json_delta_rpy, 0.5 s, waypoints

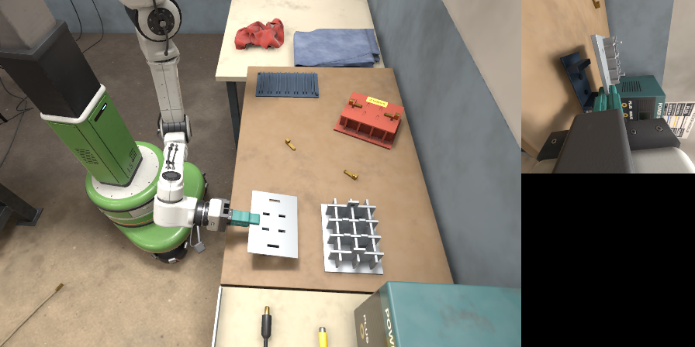R 640 -354 75, 97 12 -21, 20 3 98, 6. Base. Camera 740 -698 823, -12 55 -83, 98 18 -3

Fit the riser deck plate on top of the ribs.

{"arm": {"position": {"x": 66.5, "y": 6.3, "z": 48.6}, "rotation": {"roll": 0.5, "pitch": -4.1, "yaw": 0.0}, "grip": 0.00}, "base": {"forward": -0.1, "left": 0.1, "turn_left": 0.0}}
